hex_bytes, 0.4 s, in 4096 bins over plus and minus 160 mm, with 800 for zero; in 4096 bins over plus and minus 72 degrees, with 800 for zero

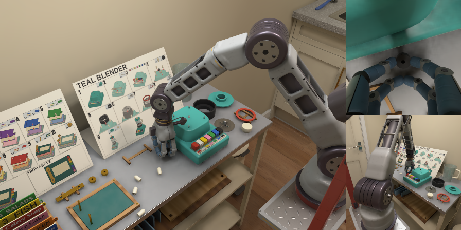R -14 907 892, 0 100 0, 46 0 -89, 21, tips 19 -18 146, 18 19 146, -18 6 142, -18 -6 142. Base. Camera 924, 2 63 77, 100 -2 0

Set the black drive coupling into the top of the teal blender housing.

8077FD71A8008007EBF0C80179C82880689A83D80088E83780076D837800800800
